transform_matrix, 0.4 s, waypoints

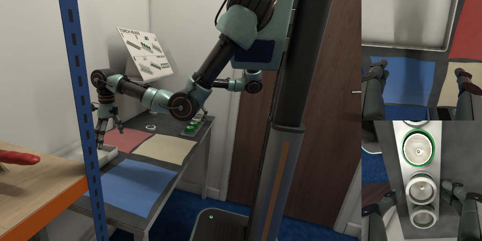R 329 -343 800, 0 0 -100, 100 -4 0, 79, tips 0 -49 146, 12 47 147, -12 47 147. L 544 237 875, 0 0 -100, 0 -100 0, 126, tips 0 75 145, 12 -74 147, -12 -74 147. Base. Camera 58 830 1216, 29 -89 -34, -95 -32 3
right matrix: 0.039 0.999 -0.002 0.329 0.999 -0.039 -0.001 -0.343 -0.001 -0.002 -1.000 0.800; gripper: 0.079; thumb: 0.000 -0.049 0.146; index: 0.012 0.047 0.147; middle: -0.012 0.047 0.147
left matrix: 1.000 0.000 -0.002 0.544 0.000 -1.000 0.001 0.237 -0.002 -0.001 -1.000 0.875; gripper: 0.126; thumb: 0.000 0.075 0.145; index: 0.012 -0.074 0.147; middle: -0.012 -0.074 0.147
base: 0.000 0.000 0.000

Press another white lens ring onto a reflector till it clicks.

right matrix: 0.039 0.999 -0.006 0.334 0.999 -0.039 0.005 -0.345 0.005 -0.006 -1.000 0.820; gripper: 0.081; thumb: 0.000 -0.050 0.145; index: 0.012 0.048 0.147; middle: -0.012 0.048 0.147
left matrix: 1.000 0.000 -0.001 0.544 0.000 -1.000 0.001 0.237 -0.001 -0.001 -1.000 0.875
